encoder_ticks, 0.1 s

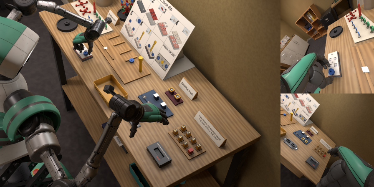R joints -48 77 107 112 95 -99 10, 365 -472 261, 0 0 -100, 100 0 0, 96, tips 15 -12 123, 21 106 124, 4 106 125, -13 107 122, -28 104 102. L joints 128 26 -121 90 104 -108 162, 510 189 55, -1 1 -100, 31 -95 -1, 30, tips 15 -24 124, 23 -69 125, 6 -69 125, -10 -40 66, -21 -39 59. Torso joints 179. Base. Camera -129 -1064 1292, 41 52 -75, 79 -61 1
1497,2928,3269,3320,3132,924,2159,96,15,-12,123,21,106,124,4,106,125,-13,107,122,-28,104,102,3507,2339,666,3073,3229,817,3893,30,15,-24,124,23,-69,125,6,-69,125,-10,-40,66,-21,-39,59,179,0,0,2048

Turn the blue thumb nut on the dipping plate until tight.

1496,2927,3268,3320,3132,925,2159,96,15,-12,123,21,106,124,4,106,125,-13,107,122,-28,104,102,3507,2346,663,3085,3228,825,3899,15,15,-31,124,23,-64,125,6,-63,125,-10,-40,66,-21,-39,60,179,0,0,2048
